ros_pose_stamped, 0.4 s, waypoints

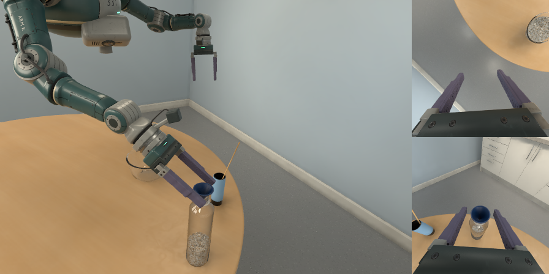R 531 -384 214, 81 -7 -59, -8 -100 0, 64. L 381 308 269, 13 -10 -99, -98 -14 -12, 80. Camera 597 -824 569, -15 88 -46, 98 20 8
right_pose: {position: {x: 0.5306, y: -0.3837, z: 0.2137}, orientation: {x: 0.890, y: -0.037, z: 0.455, w: 0.021}}
right_gripper: {position: 0.0640}
left_pose: {position: {x: 0.3809, y: 0.3076, z: 0.2693}, orientation: {x: -0.749, y: 0.657, z: -0.083, w: 0.005}}
left_gripper: {position: 0.0800}

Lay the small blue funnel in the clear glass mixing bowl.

right_gripper: {position: 0.0400}
left_pose: {position: {x: 0.3810, y: 0.3075, z: 0.2692}, orientation: {x: -0.749, y: 0.657, z: -0.083, w: 0.005}}
